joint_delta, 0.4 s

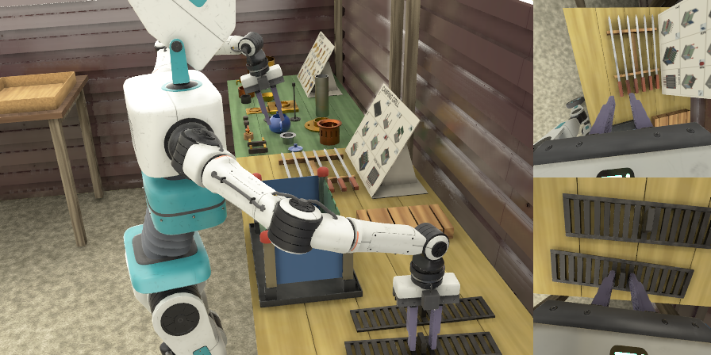R joints 66 68 -85 73 -94 71 -70, 454 -521 22, 0 0 -100, 96 -27 0, 34. L joints 136 76 -122 124 -85 85 124, 406 341 273, 24 0 -97, 95 -20 24, 34. Torso joints 391. Base. Camera -123 -1408 920, 24 87 -43, 95 -29 -6

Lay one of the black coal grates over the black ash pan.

R500500500500500500500466 B500500500
